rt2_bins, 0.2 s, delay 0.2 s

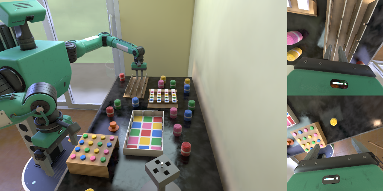R 509 -414 241, 0 0 -100, 0 -100 0, 110. L 473 495 81, 0 -1 -100, -99 -15 0, 23. Base. Camera 873 -715 684, -25 82 -51, 96 28 -4

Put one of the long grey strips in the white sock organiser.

0 128 128 128 128 128 128 0 126 128 119 128 128 128 202 128 128 128
